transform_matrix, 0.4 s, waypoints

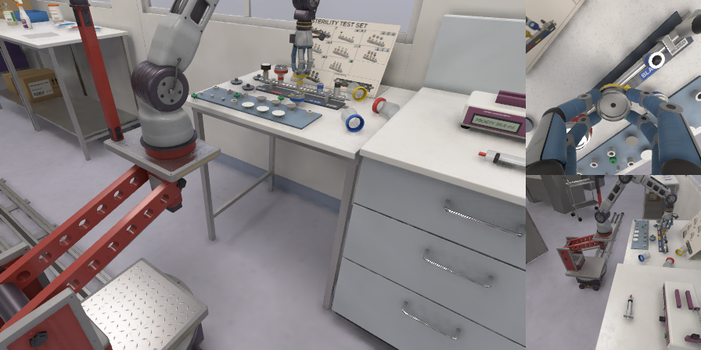R 895 -118 973, -1 0 -100, -66 -75 0, 34, tips 19 -24 146, 18 25 146, -18 26 147, -18 -26 147. Base. Camera -240 -769 1316, 67 50 -55, 60 -80 0
matrix: 0.753 -0.658 -0.008 0.895 -0.658 -0.753 0.004 -0.118 -0.009 0.002 -1.000 0.973; gripper: 0.034; thumb: 0.019 -0.024 0.146; index: 0.018 0.025 0.146; middle: -0.018 0.026 0.147; ring: -0.018 -0.026 0.147
base: 0.000 0.000 0.000

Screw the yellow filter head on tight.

matrix: 0.312 -0.950 -0.006 0.896 -0.950 -0.312 0.009 -0.117 -0.010 0.003 -1.000 0.973; gripper: 0.019; thumb: 0.018 -0.007 0.140; index: 0.018 0.000 0.136; middle: -0.018 -0.001 0.136; ring: -0.018 0.003 0.136
